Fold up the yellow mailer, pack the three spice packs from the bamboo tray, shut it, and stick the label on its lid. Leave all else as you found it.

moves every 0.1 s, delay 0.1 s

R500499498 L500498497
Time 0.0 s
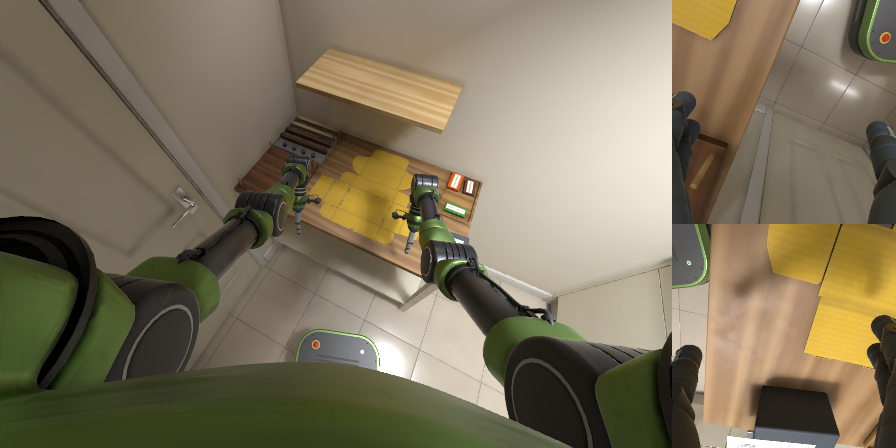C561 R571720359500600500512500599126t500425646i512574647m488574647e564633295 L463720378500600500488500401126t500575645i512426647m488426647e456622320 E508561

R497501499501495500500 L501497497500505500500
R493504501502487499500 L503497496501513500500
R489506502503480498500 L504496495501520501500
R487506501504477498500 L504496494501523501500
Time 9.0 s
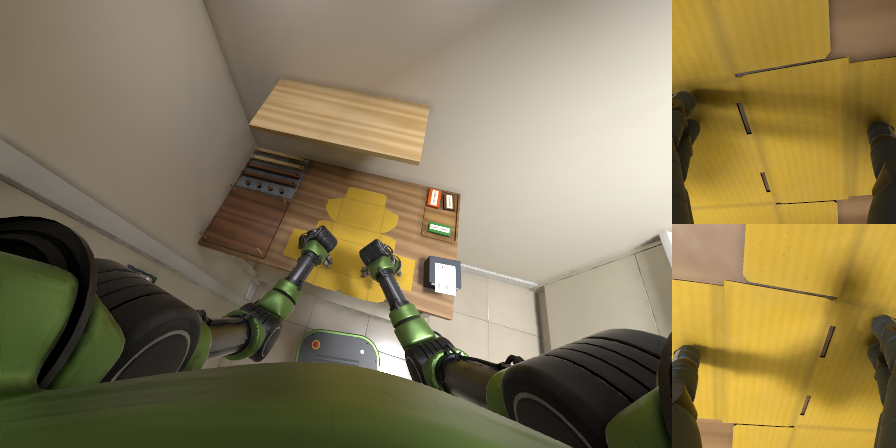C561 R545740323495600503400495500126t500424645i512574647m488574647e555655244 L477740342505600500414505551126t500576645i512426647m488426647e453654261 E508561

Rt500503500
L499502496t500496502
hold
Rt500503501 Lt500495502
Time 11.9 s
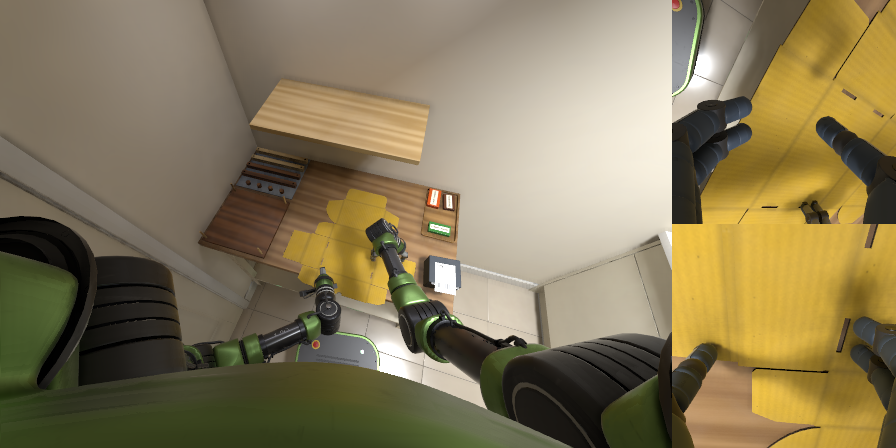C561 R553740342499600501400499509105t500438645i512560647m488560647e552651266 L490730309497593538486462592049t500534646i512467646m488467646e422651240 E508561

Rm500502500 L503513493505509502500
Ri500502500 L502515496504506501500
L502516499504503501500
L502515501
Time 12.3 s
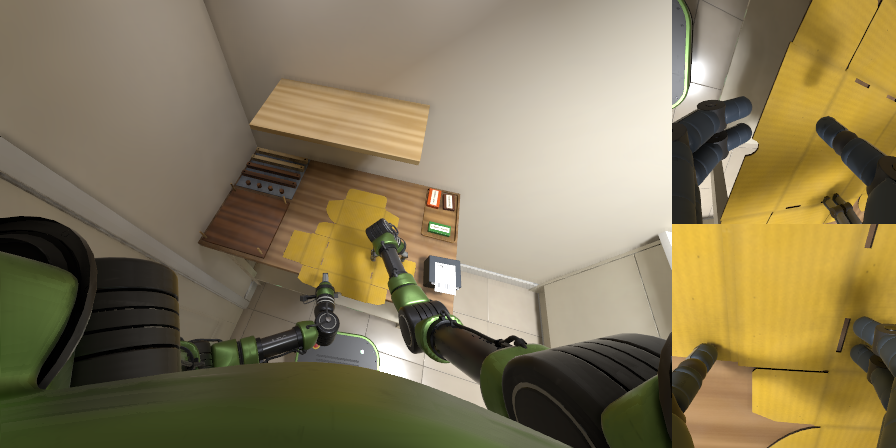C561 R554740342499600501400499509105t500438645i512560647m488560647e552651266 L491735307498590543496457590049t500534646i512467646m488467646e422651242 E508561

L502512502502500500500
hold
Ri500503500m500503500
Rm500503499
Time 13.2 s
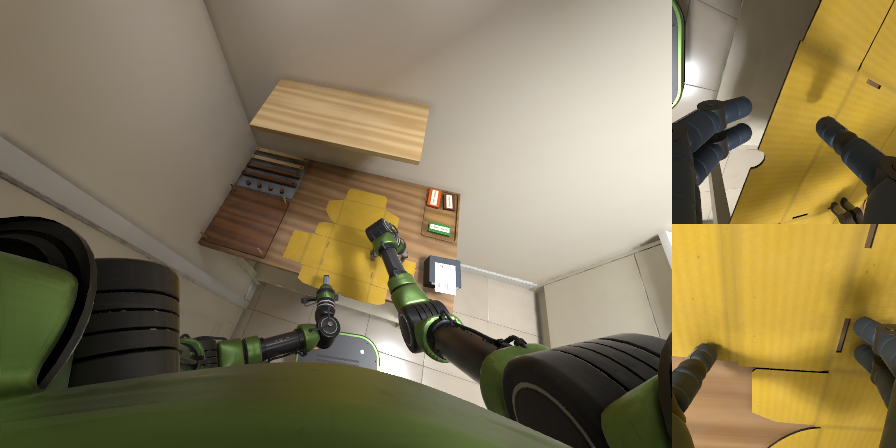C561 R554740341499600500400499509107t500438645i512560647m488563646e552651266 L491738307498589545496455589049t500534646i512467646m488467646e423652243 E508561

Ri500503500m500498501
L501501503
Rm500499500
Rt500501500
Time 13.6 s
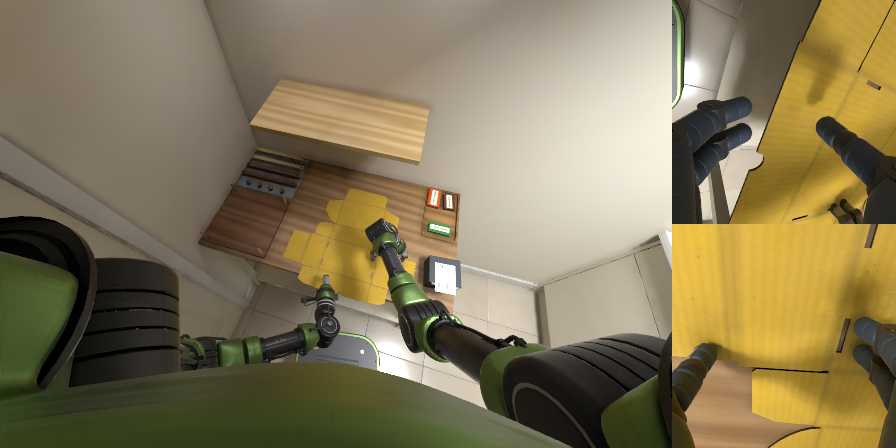C561 R554740341499600500400499509106t500438646i512560646m488562647e552651266 L491739307498589545496455589049t500534646i512467646m488467646e424652243 E508561

Ri500504500
Rm500498500
L502503504501500500500
L504510511502500501500
L506513518
Rt500502501 L507504524497500500500
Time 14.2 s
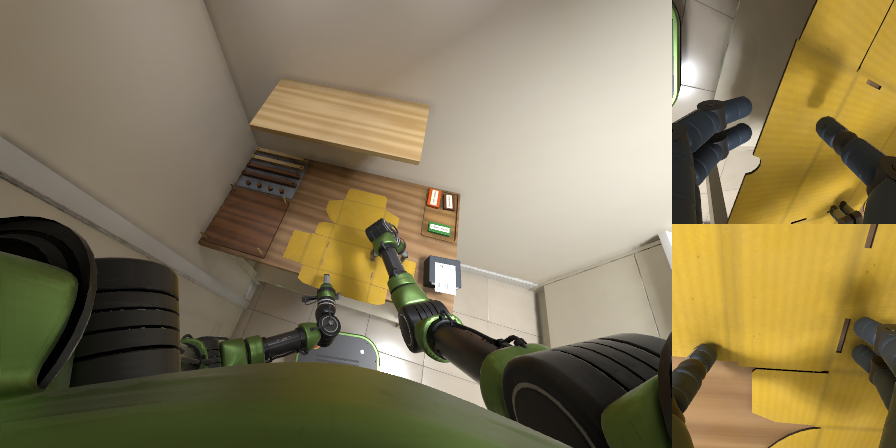C561 R554741341499600500400499509106t500438645i512560646m488561646e552651266 L492740309498588547496453588049t500534646i512467646m488467646e425652243 E508561

L507491525490500500500
L506481522483500499500
Rm500498501 L505475520480500499500
L507470522481500499500m500505500
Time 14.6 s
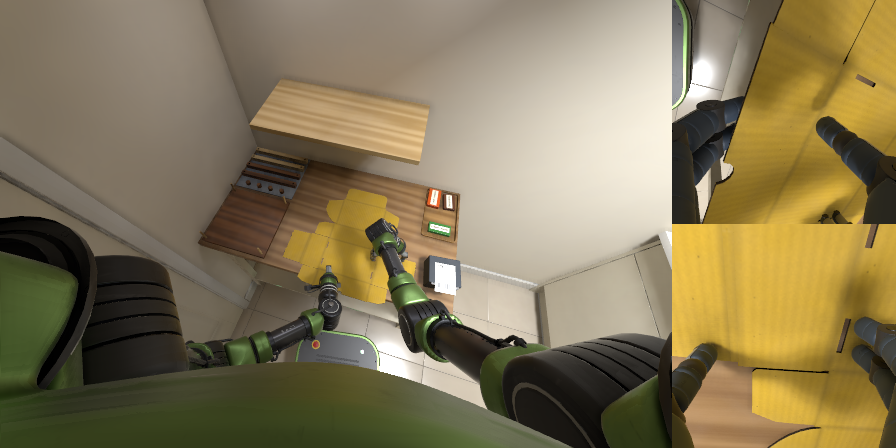C561 R553740342499600500400499510106t500438645i512561646m488561646e552651266 L493738316498594535496465594052t500534646i512467646m488463647e430653241 E508561

L509468528483500499500
L512470535485500499500m500508500
L513477541487500499500m500509500
L515486546490500499500i500501500m500510499
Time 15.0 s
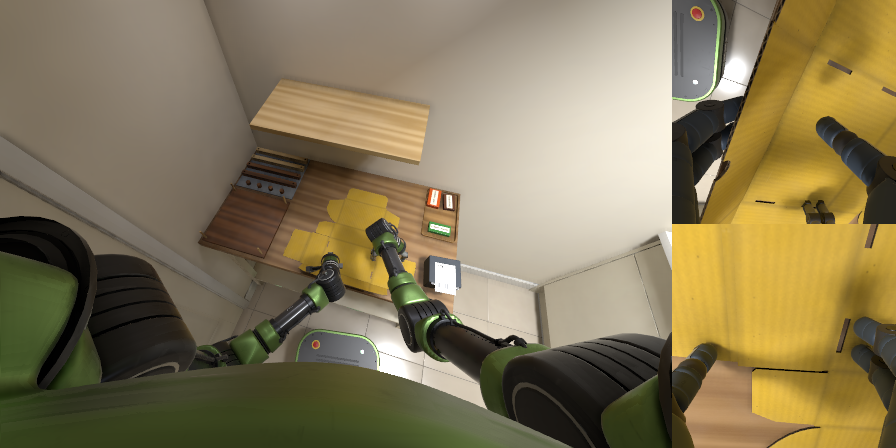C561 R554740342499600501401499511106t500438645i512560646m488561647e552651266 L495729325499599516496484599053t500534646i512466646m488462647e436654240 E508561

L515495547493500500500i500502501m500511499
Ri500505501 L514504542496500500500i500501500m500512498
L511510534m500513498
L508513523499499500500m500513498
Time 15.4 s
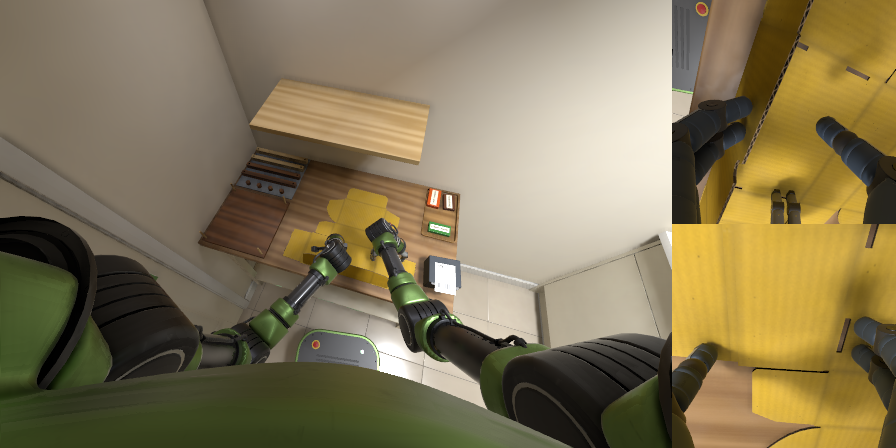C561 R553740342499600501401499511106t500438646i512561647m488561647e552651266 L499727338500600508496492600051t500534646i512468647m488463647e447655250 E508561

Rm500499500 L504513513m500513498
Ri500504499m500501499 L502510507
Rm500501500 L501506503m500511498
hold
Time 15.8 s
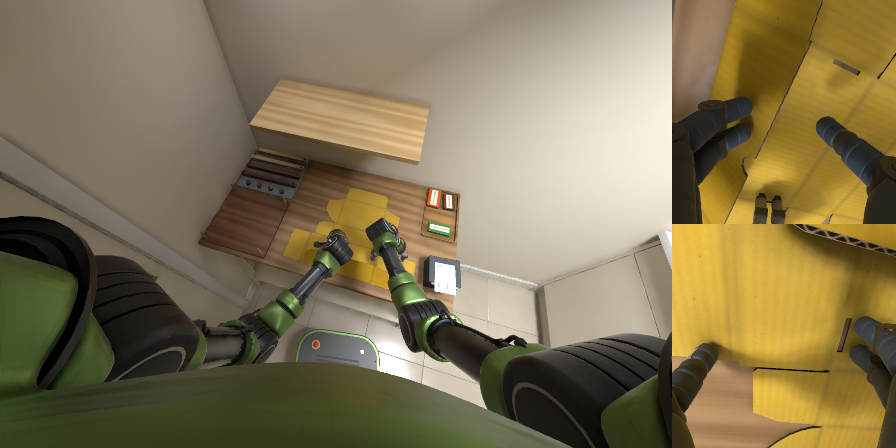C561 R553740342499600501401499511105t500439646i512561647m488560647e552651266 L500730343500600507496493600050t500534646i512468646m488466646e451655255 E508561

hold
Rt500501500
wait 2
Lm500512499
Rt500500501m500501500
hold
Ri500503499 L501504501
L500505500
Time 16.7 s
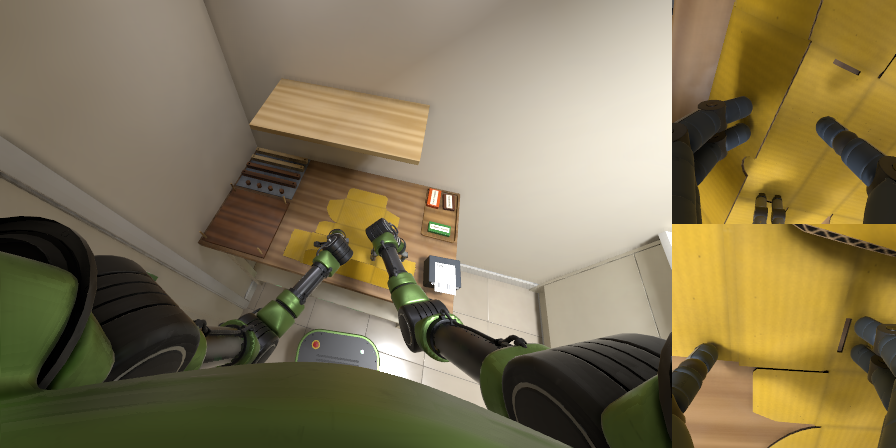C561 R553740342499600501401499511105t500438646i512561647m488560647e552651266 L500730343500600506496494600050t500534646i512468646m488466646e451655256 E508561

hold
Ri500501500 Lm500512499
Ri500498500
Rm500502500
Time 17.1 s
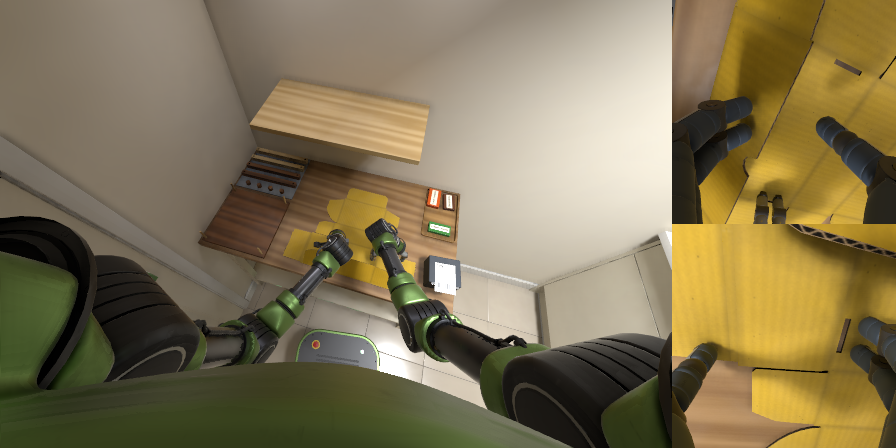C561 R553741342500600501401500511106t500438646i512562646m488560646e552651266 L500730343500600506496494600049t500534646i512468646m488468646e451655255 E508561

hold
Ri500498501
Rt500501500 Lm500511500
Rm500503501
Ri500497501
hold
Lm500510499
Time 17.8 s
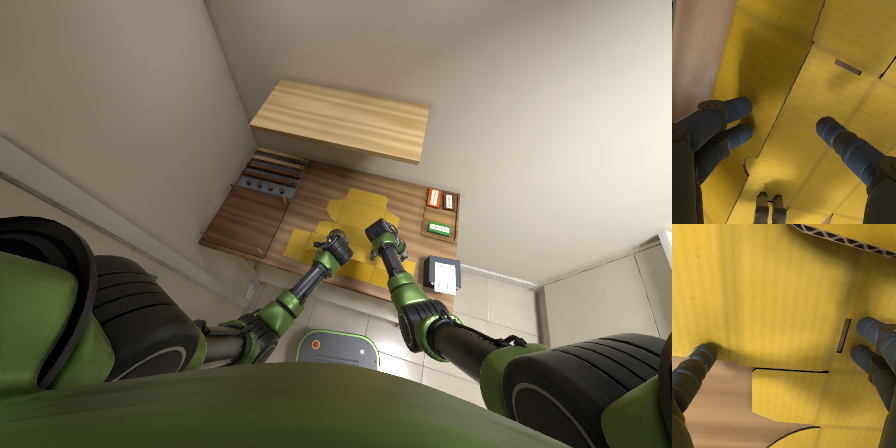C561 R553741342499600501401499511106t500438645i512562646m488560647e552651266 L500730343500600506496494600049t500534646i512468646m488468647e451655255 E508561

Ri500497501
Ri500496501
Rt500501501m500504500
hold
Lm500509499
hold
Ri500495501
hold
Rm500505500
Lm500508499
Ri500495501
Ri500495501
Ri500495501
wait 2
Rm500506499
Ri500494501
Lm500508499
Rm500502500
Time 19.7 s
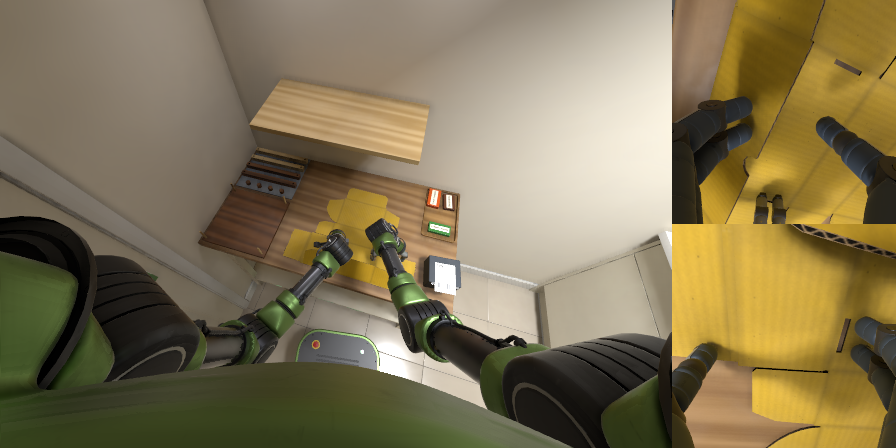C561 R553740342499600501401499511107t500438645i512561646m488563647e552651266 L500730343500600506496494600049t500534646i512468646m488468646e451655255 E508561

Rt500502501m500497501
Ri500495502m500496501 Lm500508500
Rm500496500
Rt500503500m500496500
Rm500496500
Ri500495502
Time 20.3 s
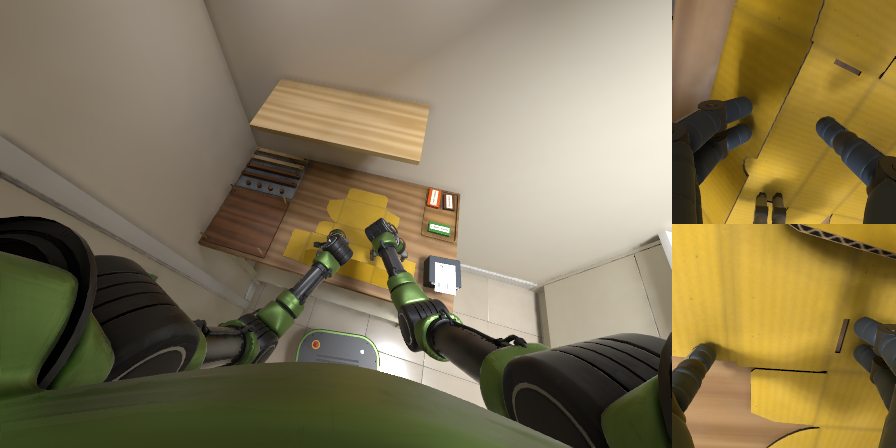C561 R553741342499600501401499511107t500437645i512561646m488562646e552651266 L501730343500600507496493600049t500534646i512468646m488467646e451655255 E508561

Rt500504501 Lm500508500
hold
Rm500498501
Rt500504502
hold
hold
Ri500495502
hold
hold
Rt500505501
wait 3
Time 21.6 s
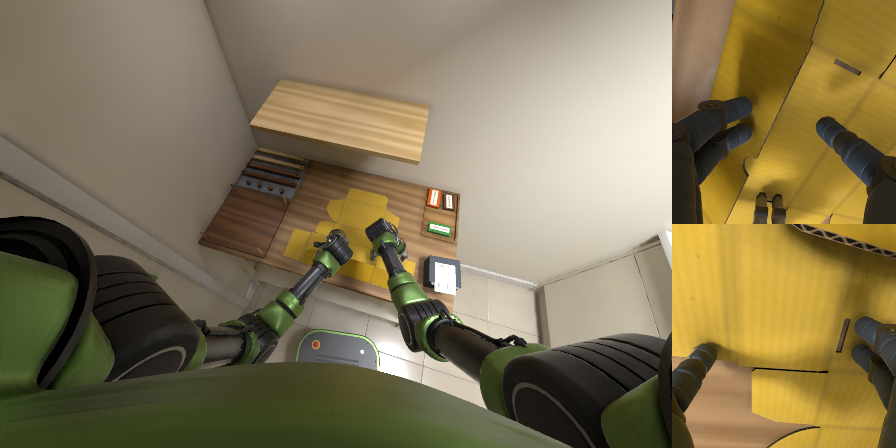C561 R553740342499600501401499510106t500438645i512561647m488560646e552651266 L500730343500600507496494600049t500534646i512468646m488467647e451655255 E508561

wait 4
Rm500498500 Lm500507500
hold
hold
Ri500494501
hold
hold
Ri500494502 L499497494
L497490487
Rt500505502 L494488479
Rm500499501 L492489473
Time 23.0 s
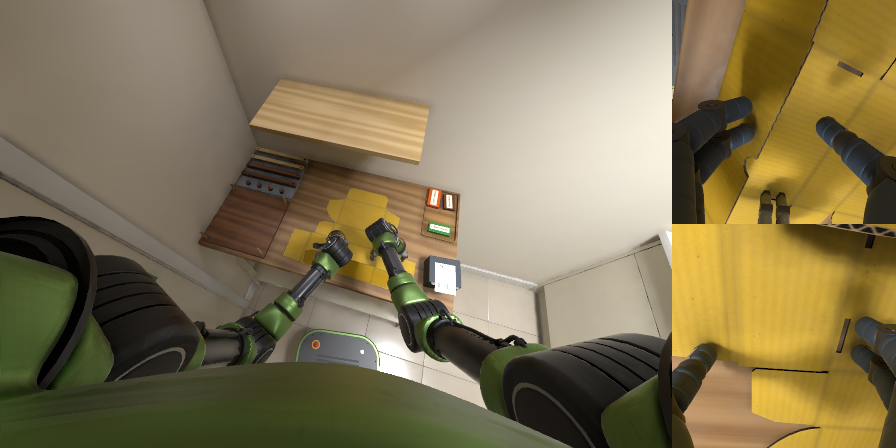C561 R553740341499600500401499510106t500438645i512561646m488560646e552651266 L500728340500600507496493600048t500534646i512468646m488470647e450655253 E508561

L491494470m500503499
L492498471m500501499
Rt500506501 L493502475m500499499
Rm500500501 L495503482m500496500
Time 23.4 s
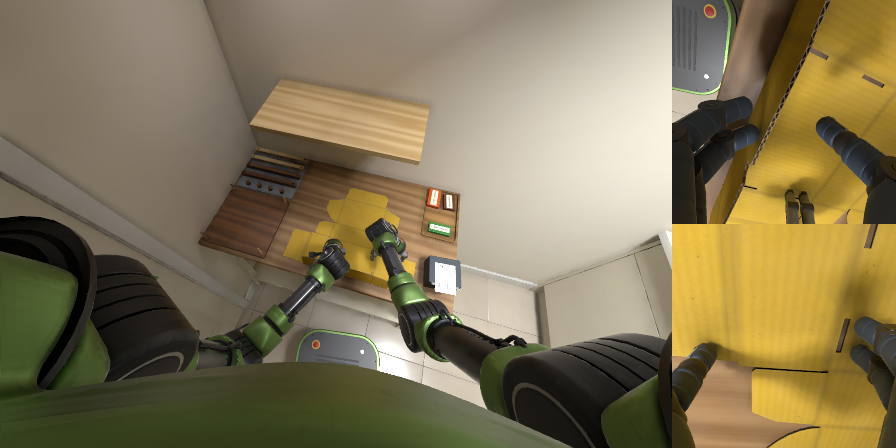C561 R553740342499600501401499510106t500438646i512561647m488560647e552651266 L497726330500600508495492600046t500534646i512468646m488473646e444655246 E508561

Ri500494501 L497503489m500495501
Lm500495501
Ri500493501m500500501 L500501499
Rm500501500
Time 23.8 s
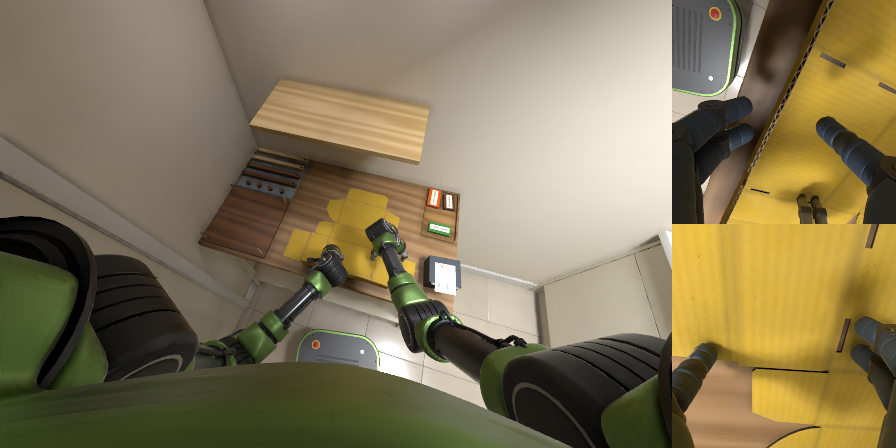C561 R553740342499600501401499510106t500438646i512561647m488560647e552651266 L496727326500600507495493600049t500534646i512468646m488468647e440654243 E508561

Rm500501500
Rm500501500
L502500506500501500500
L504498516
L507498528501501500500
L510500536500501500500
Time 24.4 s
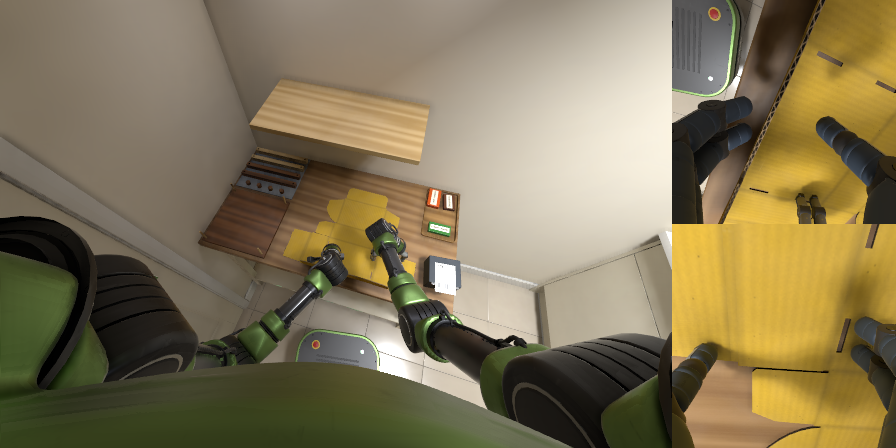C561 R553740342499600501401499510106t500438646i512561647m488560647e552651266 L496726328500600507496493600049t500534646i512468646m488468647e441655243 E508561

L511505538
L510510534
L508513526m500503499
L505513516m500505499
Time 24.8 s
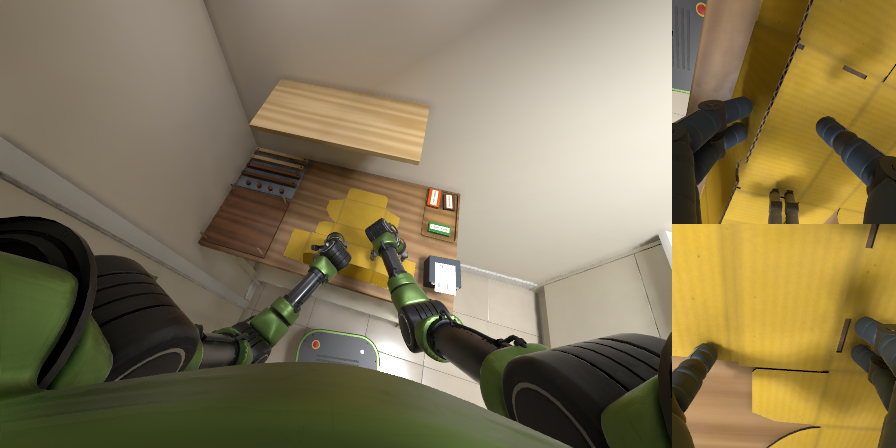C561 R553740342499600501401499510106t500438646i512561646m488561647e552651266 L499727339500600507497493600051t500534646i512468646m488464647e448655251 E508561

L503511508m500506499
Lm500507499
Rt500505501i500492502m500501500 L501504502m500507499
Lm500508500
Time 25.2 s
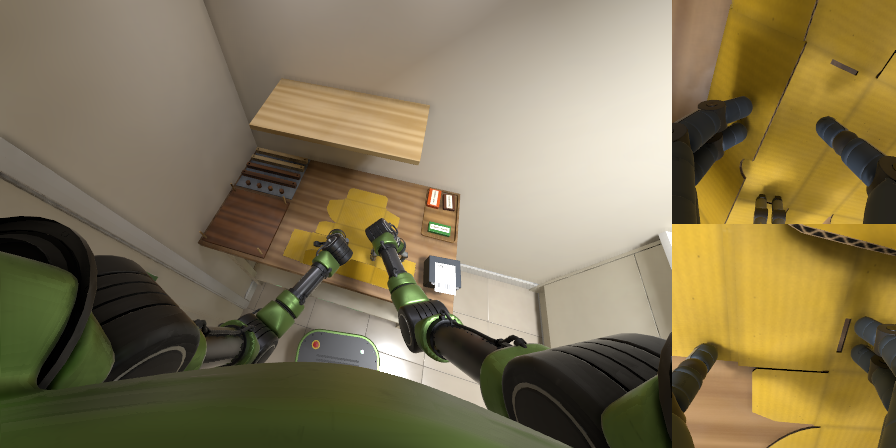C561 R553740342499600501401499510106t500438646i512561646m488561647e552651266 L500730343500600507497493600051t500534646i512468646m488464646e451655255 E508561

Lm500508500
Lm500509500
Lm500510500
hold
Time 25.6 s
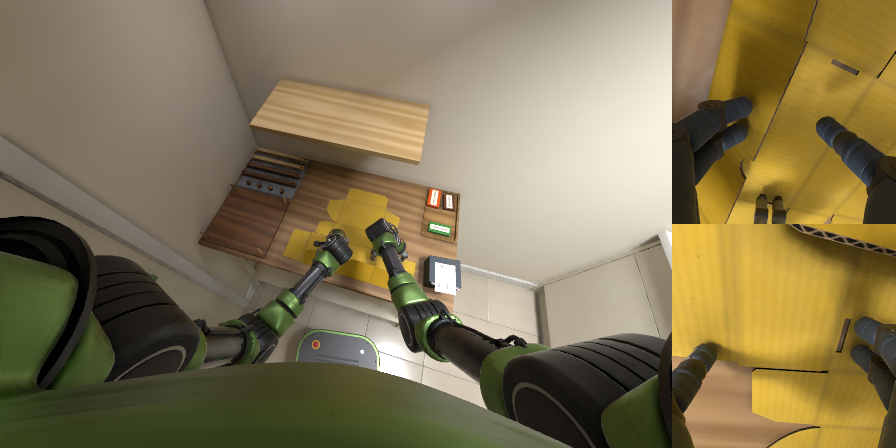C561 R553740342499600501401499510106t500438645i512561647m488560647e552651266 L500731343500600507498493600051t500534646i512468646m488464646e451655255 E508561

Lm500511500
L501504501m500511500
Rt500506501 Lm500512500
Rm500502500 L500505501m500512499
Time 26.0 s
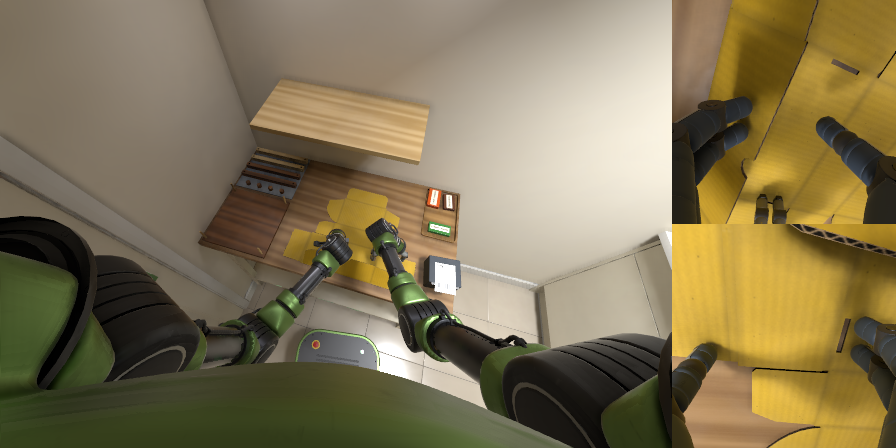C561 R553740342499600501401499510106t500438645i512561647m488560647e552651266 L500731343500600506498494600051t500534646i512468646m488465647e451655255 E508561

hold
L500504502m500512499
hold
hold
hold
Rt500506502 Lm500512499
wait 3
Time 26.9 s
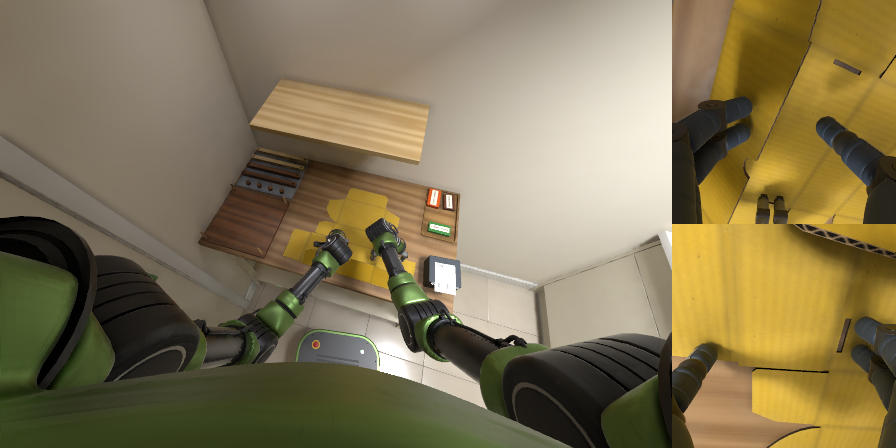C561 R553740342499600501401499510106t500438646i512561647m488561647e552651266 L500731343500600506498494600050t500534646i512468646m488467647e451655255 E508561

Lm500513499
hold
hold
Rt500505502i500491502
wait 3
Rt500503501i500494501 Lm500513498
Rt500505501m500496501
Rt500509501i500492501m500492501
Rt500512501i500491501m500490501 Lm500514498
Rt500511501m500491501
Rt500510501i500493501m500492501
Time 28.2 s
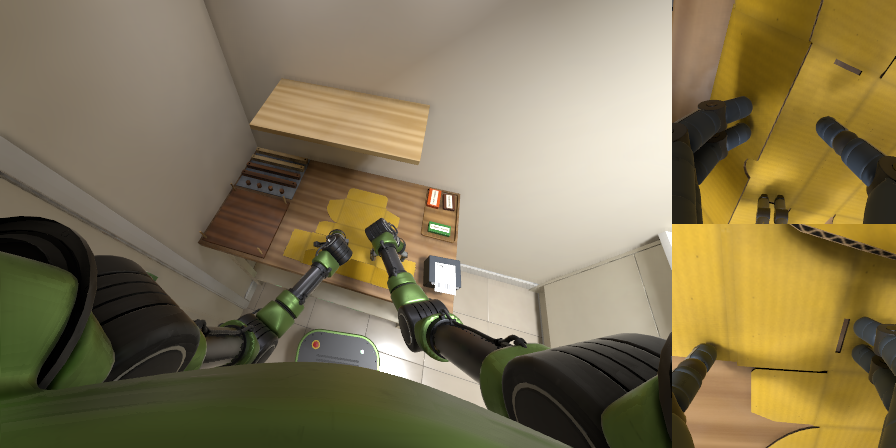C561 R553741342499600501401499510106t500438645i512561646m488561646e552651266 L500731343500600506498494600050t500534646i512468646m488467647e451655255 E508561

Rt500507501i500495501m500494501
Rt500505501i500496501m500496501
Rt500504501i500497501m500497501
Rt500503501i500498501
Rm500498501
Rt500502501
Ri500499501
Rt500501501
Lm500514498
hold
hold
Rm500499501
Rm500499500
hold
hold
hold
Lm500515498
hold
hold
hold
hold
hold
hold
hold
hold
hold
hold
hold
hold
hold
Lm500515497
hold
hold
hold
hold
Lm500515498
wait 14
Lm500514499
hold
hold
hold
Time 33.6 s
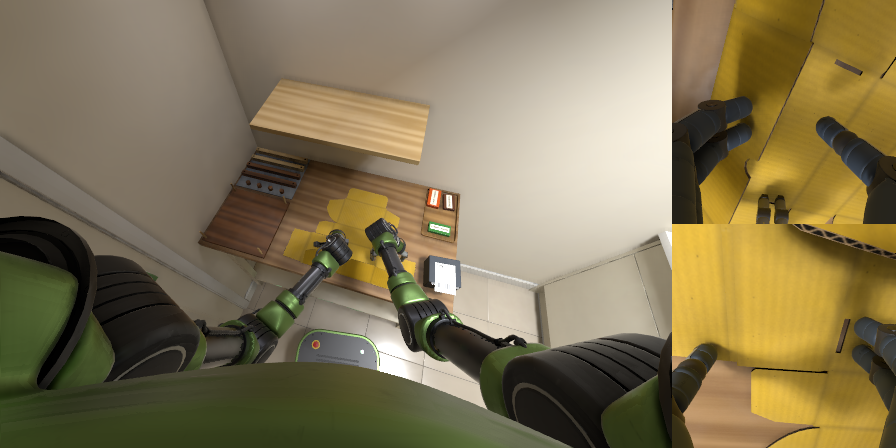C561 R553741342499600501401499510106t500438645i512561646m488561646e552650267 L500731343500600506498494600049t500534646i512468646m488467647e451655255 E508561

hold
hold
hold
Lm500514498
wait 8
Lm500514497
hold
hold
hold
hold
hold
L499496497
L496488490m500513498
L494485481
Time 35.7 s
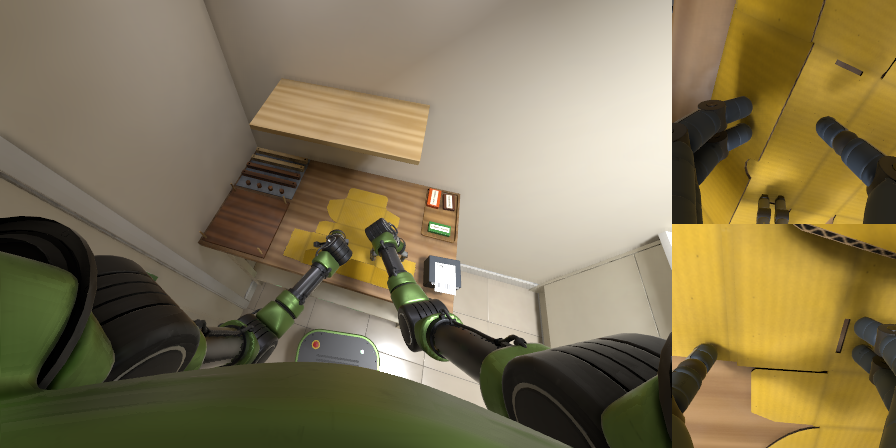C561 R553741342499600501401499510106t500438645i512561646m488561646e552650266 L500731342500600506498494600049t500534646i512468646m488468646e451655255 E508561

L491488473m500507499
L491493470m500502500
L491498471m500498501
L493501476m500495501
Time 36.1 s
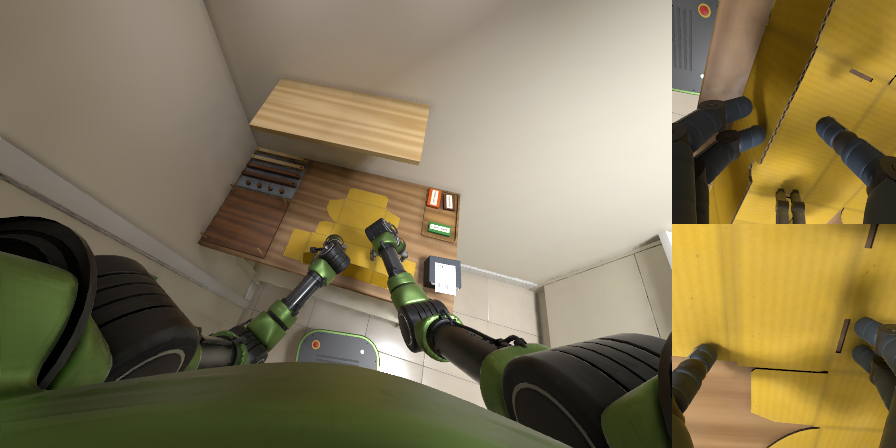C561 R553741342499600501401499510106t500438645i512561646m488561646e552651266 L498726334500600508497492600044t500534646i512468646m488479645e445655247 E508561

L494503482m500493501
L497502489m500492501
Lm500493501
Lm500495501
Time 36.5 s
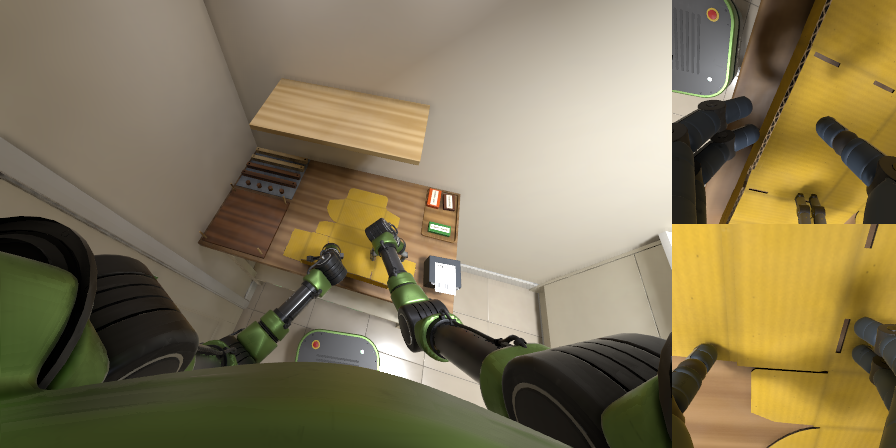C561 R553741342499600501401499510106t500438645i512561646m488561646e552651266 L496726327500600508497492600047t500534646i512468646m488473646e441654242 E508561

hold
hold
Lm500499500
L500499500500499500500
L495492496502494499500
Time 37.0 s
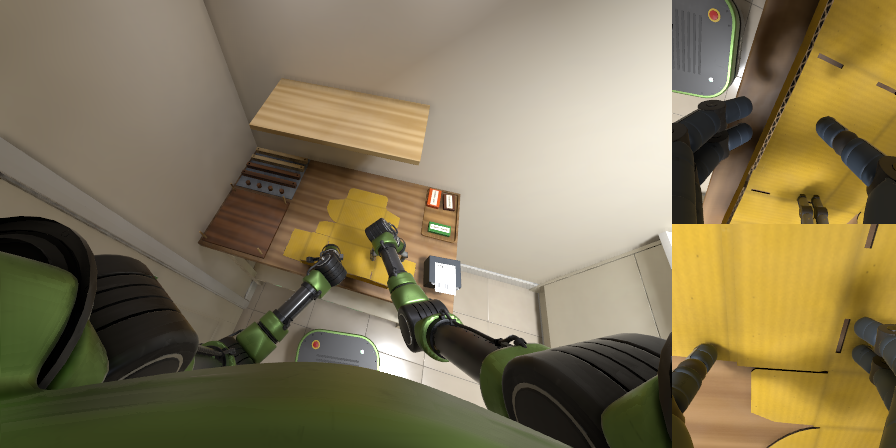C561 R553741342499600501401499510106t500438645i512561646m488561646e552651266 L495726327500600508497492600049t500534646i512468646m488468647e440654242 E508561

L489483492503487497500
L483478487505482496500
L479478484505479495500
L476486482505478495500
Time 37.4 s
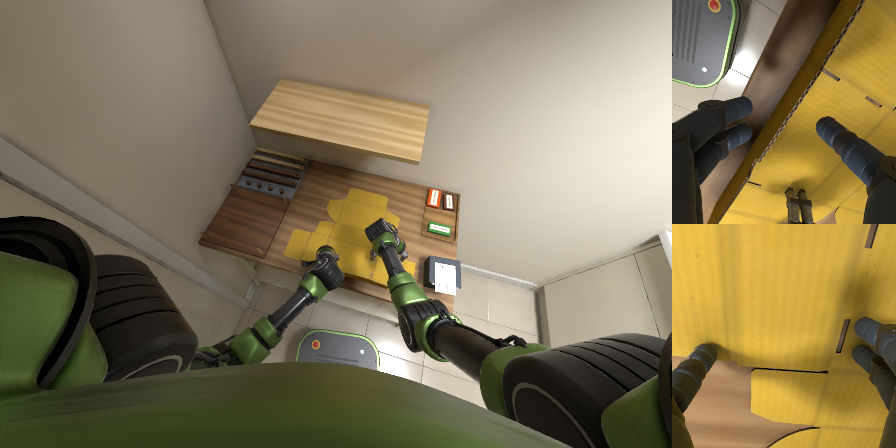C561 R553741342499600501401499510106t500438645i512561646m488561646e552651266 L491721323502599512482489598049t500534646i512468646m488467647e437654239 E508561

L473495481504478495500
L472507482503478495500
L472517484503478495500
L474527490502477495500
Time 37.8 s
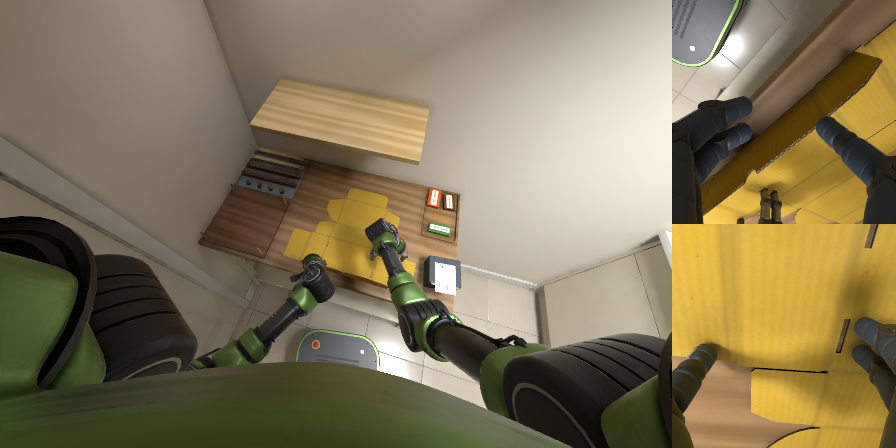C561 R553741342499600501401499510106t500438645i512561646m488561646e552651266 L482720317505598517457486589049t500534646i512468646m488467647e430651232 E508561

L478533497502478495500
L486535508501479495500
L494534517500482496500
L501529525498489498500
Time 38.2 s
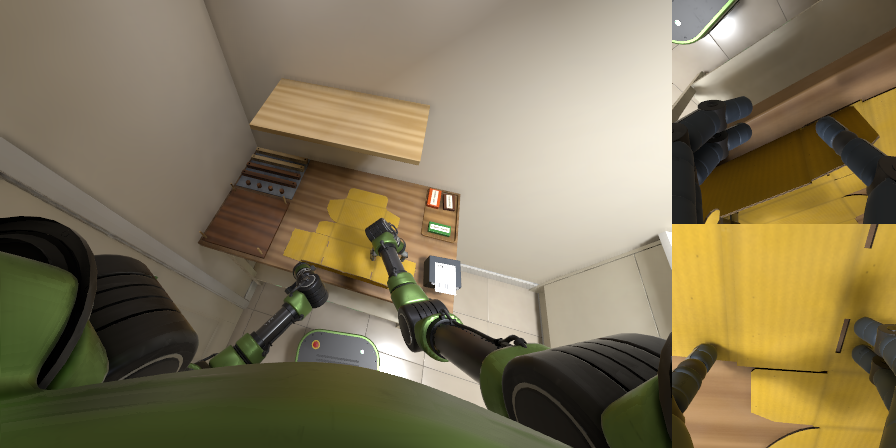C561 R553741342499600501401499510106t500438645i512561646m488561646e552651266 L475732317506598521432488573049t500534646i512468646m488467647e431652231 E508561

L505523530497496500500
L506515528496506502500
L505509523495514504500
L504505518494520505500
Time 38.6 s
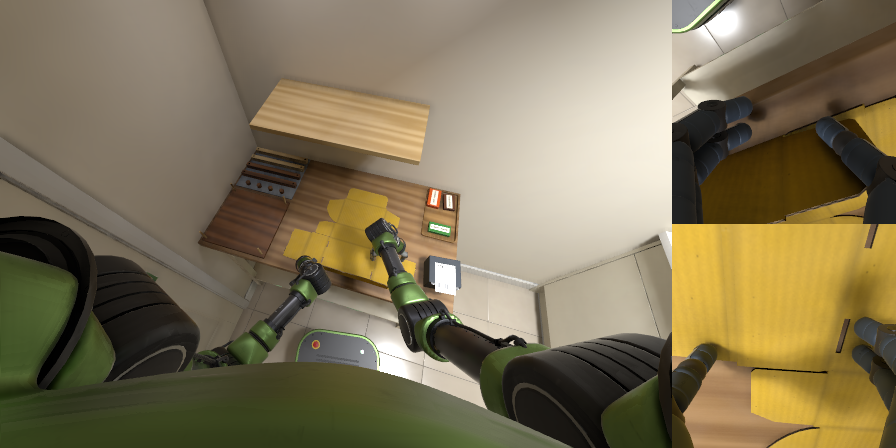C561 R553741342499600501401499510106t500438645i512561646m488561646e552651266 L476738326505598517434491575049t500534646i512468646m488467647e439654238 E508561

L504503514494522506500
L505502512495522505500
L506501510495522504500
L508500510495523503500
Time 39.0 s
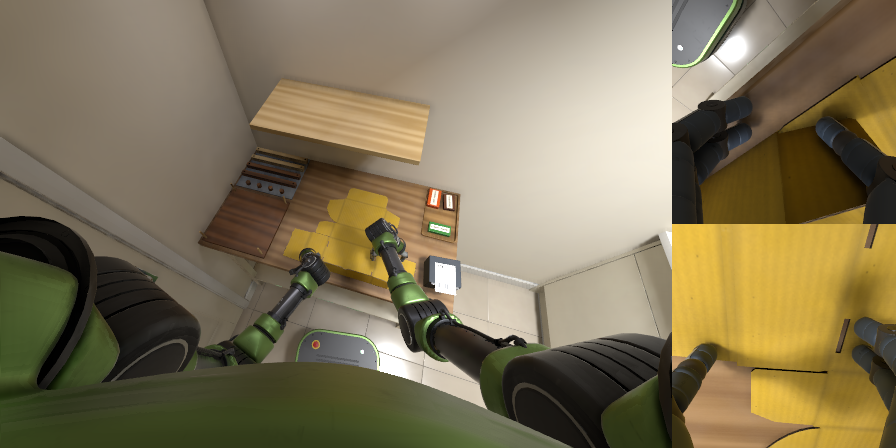C561 R553741342499600501401499510106t500438645i512561646m488561646e552651266 L477739329502600510453493588049t500534646i512468646m488467647e442654240 E508561

L512501510495523503500
L518501508495523503500
L525501505495522502500
L531501498496516502500
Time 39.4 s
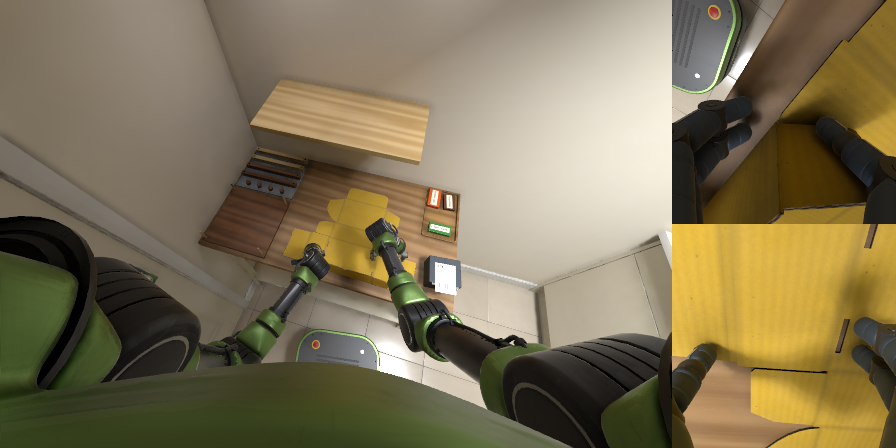C561 R554741342499600501401499510106t500438645i512560646m488561646e552651266 L481739332501600504478497597049t500534646i512468646m488467647e443655243 E508561

L534501490497509501500
L530501484498502500500
L523501481499499500500t500499500
L515501482500497500500
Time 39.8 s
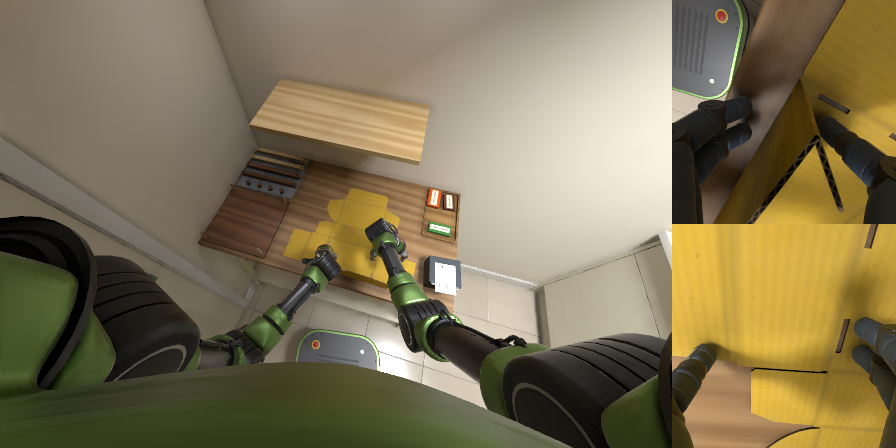C561 R553741341499600501401499510106t500438645i512561646m488561646e552651266 L491739329500600501488499599050t500535646i512468646m488467647e445655246 E508561

L510501484
L506501490
Lt500498499
hold
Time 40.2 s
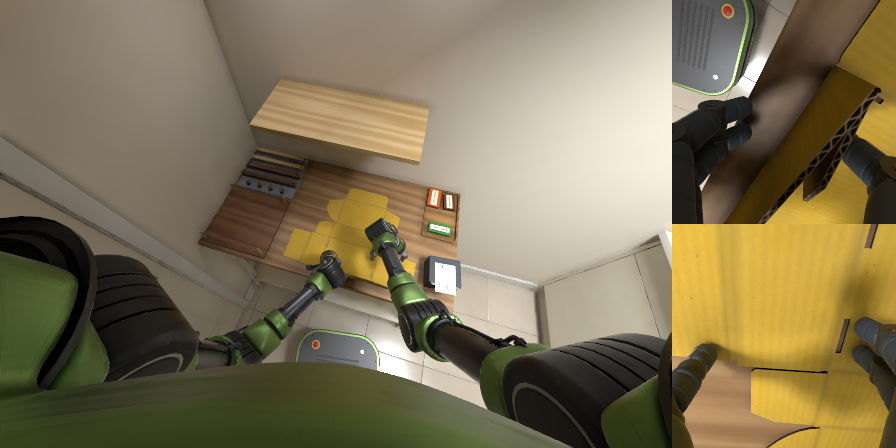C561 R553741342499600501401499510106t500438645i512561646m488561646e552651266 L494739324500600501485499599050t500535646i512468646m488467647e443655245 E508561

hold
hold
hold
Lt500499500
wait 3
Lt500499501
L501500499
hold
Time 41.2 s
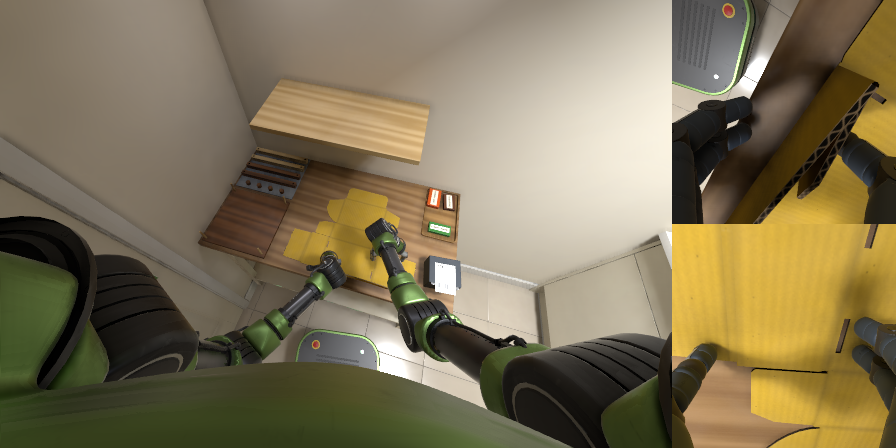C561 R553741342499600501401499510106t500438645i512561646m488561646e552651266 L494739324500600501485499599049t500534645i512468646m488467647e443655245 E508561

hold
hold
L495500511
L489500520499502500500
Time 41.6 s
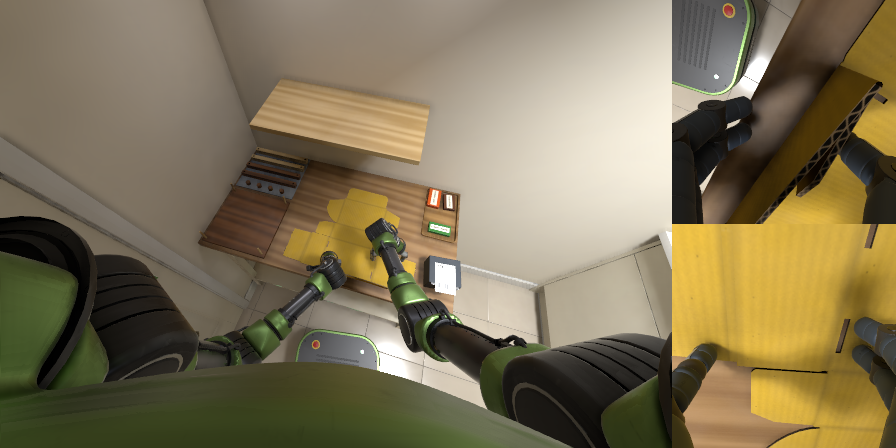C561 R553741342499600501401499510106t500438645i512561646m488561646e552651266 L494739323500600501485499599049t500534646i512468646m488467647e443655245 E508561

L481500526t500499499
L475499525
L473495520500499500500
L475488514501497500500
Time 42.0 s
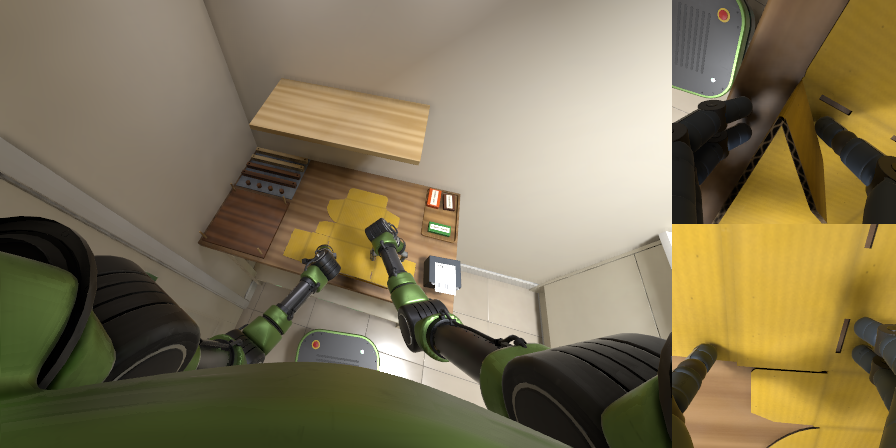C561 R553741342499600501401499510106t500438645i512561646m488561646e552651266 L487739331500600500487500599048t500533645i512468646m488467647e445655246 E508561

L483478509501496500500t500501500
L491469506
L497462504501497500500
L498459505502496500500
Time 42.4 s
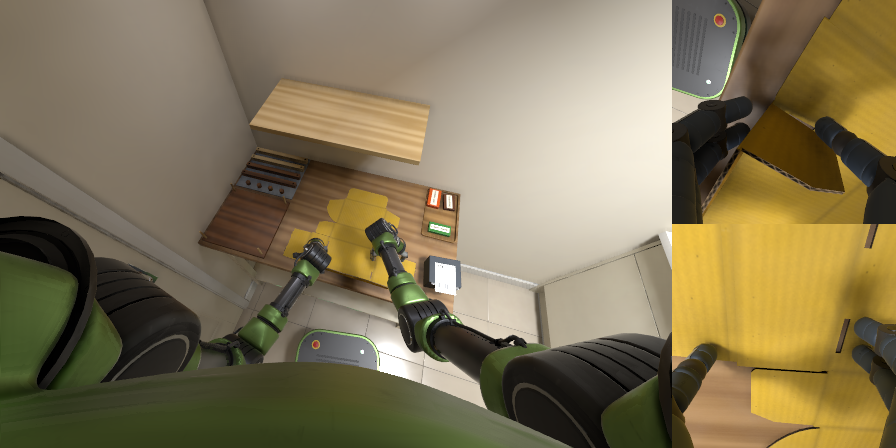C561 R553741342499600501401499510106t500438645i512561646m488561646e552651266 L481733334500600501484499599049t500533645i512468646m488466647e444655244 E508561

L499463510502491498500m500502499
L500469517501486496500
L501478526499482494500
L502485532498479494500m500501500
